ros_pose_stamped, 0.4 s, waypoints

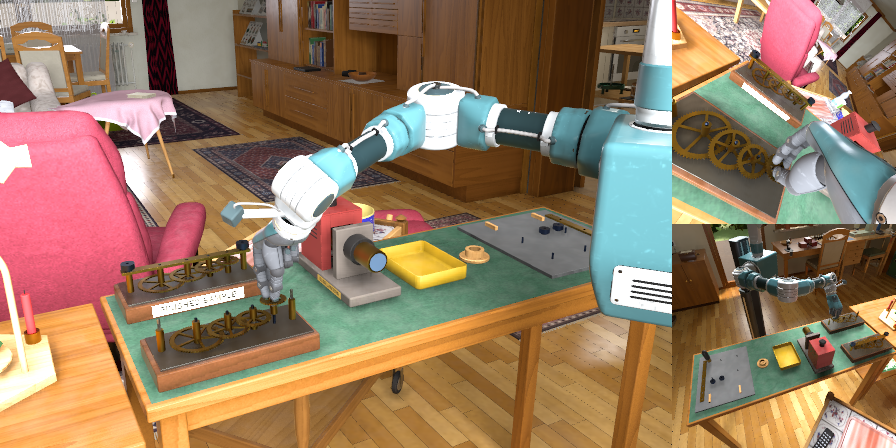R 582 53 93, 0 1 -100, 80 -60 0, 2, tips 16 38 124, 24 53 126, 6 56 125, -10 43 56, -22 42 51. Base. Camera 62 881 553, 41 -85 -34, -90 -44 -1
pose: {position: {x: 0.5818, y: 0.0533, z: 0.0932}, orientation: {x: -0.896, y: -0.444, z: -0.002, w: 0.002}}
gripper: {position: 0.0019}
thumb: {thumb_x: 0.0163, thumb_y: 0.0379, thumb_z: 0.1240}
index: {index_x: 0.0243, index_y: 0.0532, index_z: 0.1256}
middle: {middle_x: 0.0063, middle_y: 0.0563, middle_z: 0.1247}
ring: {ring_x: -0.0104, ring_y: 0.0430, ring_z: 0.0560}
little: {little_x: -0.0219, little_y: 0.0419, little_z: 0.0509}
base: {forward: 0.0000, left: 0.0000, turn_left: 0.000}

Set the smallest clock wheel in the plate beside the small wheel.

pose: {position: {x: 0.5819, y: 0.0533, z: 0.0818}, orientation: {x: -0.896, y: -0.444, z: -0.002, w: 0.002}}
gripper: {position: 0.0000}
thumb: {thumb_x: 0.0173, thumb_y: 0.0456, thumb_z: 0.1214}
index: {index_x: 0.0229, index_y: 0.0495, index_z: 0.1239}
middle: {middle_x: 0.0060, middle_y: 0.0528, middle_z: 0.1234}
ring: {ring_x: -0.0106, ring_y: 0.0433, ring_z: 0.0559}
little: {little_x: -0.0215, little_y: 0.0419, little_z: 0.0508}
